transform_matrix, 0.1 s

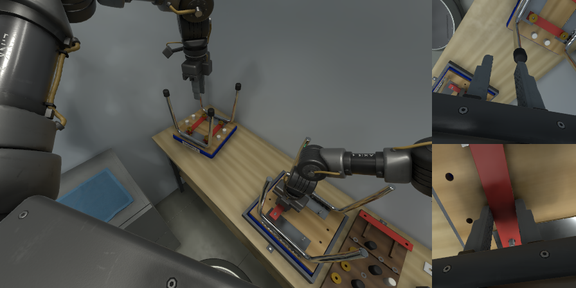R 458 -144 61, 0 0 -100, -46 -89 0, 29. L 601 249 410, 0 -1 -100, 100 -2 0, 29. Base. Camera 124 25 752, 61 21 -76, 32 -95 0
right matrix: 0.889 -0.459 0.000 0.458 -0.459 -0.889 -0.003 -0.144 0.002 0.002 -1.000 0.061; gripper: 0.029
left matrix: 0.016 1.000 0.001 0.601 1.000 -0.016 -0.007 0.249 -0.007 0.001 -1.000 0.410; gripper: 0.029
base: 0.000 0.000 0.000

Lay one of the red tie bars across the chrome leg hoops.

right matrix: 0.888 -0.459 0.003 0.459 -0.459 -0.888 -0.003 -0.144 0.004 0.002 -1.000 0.059; gripper: 0.000
left matrix: 0.016 1.000 0.001 0.601 1.000 -0.016 -0.007 0.250 -0.007 0.001 -1.000 0.410
